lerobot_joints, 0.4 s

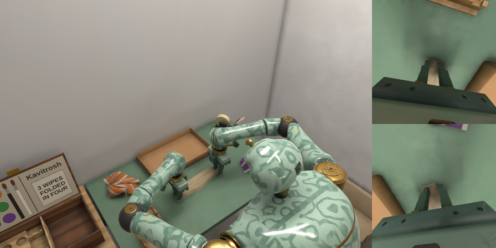R joints 101 31 -94 95 118 -102 5, 546 -132 20, 0 1 -100, -100 0 0, 25. L joints 99 27 -91 94 117 -104 10, 541 103 18, 0 -1 -100, 100 1 0, 22. Torso joints 201. Base. Camera -163 510 1087, 64 -43 -64, -58 -81 -4
{"right_j1.pos": 100.9, "right_j2.pos": 31.1, "right_j3.pos": -93.5, "right_j4.pos": 94.6, "right_j5.pos": 117.9, "right_j6.pos": -101.7, "right_j7.pos": 5.5, "right_grip.pos": 22, "left_j1.pos": 99.0, "left_j2.pos": 27.0, "left_j3.pos": -91.4, "left_j4.pos": 93.6, "left_j5.pos": 117.2, "left_j6.pos": -103.9, "left_j7.pos": 9.9, "left_grip.pos": 20, "t1.pos": 201.2, "forward.pos": 0.0, "left.pos": 0.0, "turn_left.pos": 0.0}

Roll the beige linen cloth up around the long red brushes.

{"right_j1.pos": 100.1, "right_j2.pos": 31.0, "right_j3.pos": -93.6, "right_j4.pos": 94.3, "right_j5.pos": 117.0, "right_j6.pos": -101.2, "right_j7.pos": 5.1, "right_grip.pos": 22, "left_j1.pos": 98.3, "left_j2.pos": 26.8, "left_j3.pos": -91.4, "left_j4.pos": 93.2, "left_j5.pos": 116.4, "left_j6.pos": -103.4, "left_j7.pos": 9.4, "left_grip.pos": 22, "t1.pos": 200.9, "forward.pos": 0.2, "left.pos": 0.0, "turn_left.pos": 0.0}
